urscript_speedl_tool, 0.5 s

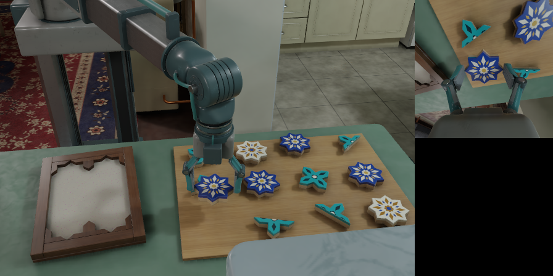R 11 564 622, 0 100 0, 100 0 -8, 77. Camera 637, 0 59 81, 100 0 0

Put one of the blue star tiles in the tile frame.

speedl(in_tool([0.043, -0.221, -0.002, 0.00, 0.00, 0.32]), a=5)
rq_move(75)
